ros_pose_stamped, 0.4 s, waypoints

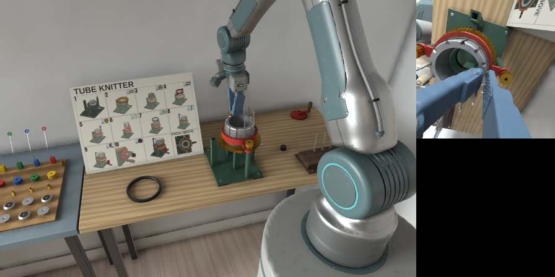R 508 212 187, 0 -5 -100, 96 28 -1, 6. Base. Camera -370 258 727, 80 4 -60, 4 -100 -3
pose: {position: {x: 0.5077, y: 0.2121, z: 0.1871}, orientation: {x: 0.601, y: 0.799, z: -0.017, w: 0.014}}
gripper: {position: 0.0062}
base: {forward: 0.0000, left: 0.0000, turn_left: 0.000}

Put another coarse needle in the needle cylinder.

pose: {position: {x: 0.5079, y: 0.2129, z: 0.1901}, orientation: {x: 0.601, y: 0.799, z: -0.018, w: 0.015}}
gripper: {position: 0.0170}
